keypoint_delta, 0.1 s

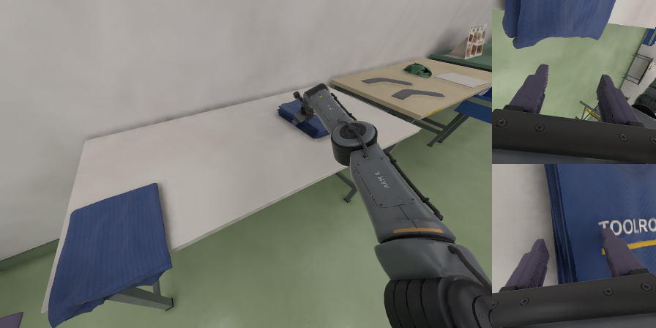R 297 477 819, 5 74 67, 71 -50 49, 71. L -428 425 -13, 70 62 37, 55 -79 29, 65. Base. Head -43 46. Camera 1333, 0 72 70, 100 0 0

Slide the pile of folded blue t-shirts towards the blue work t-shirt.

R501507500 L500500500 B500500500
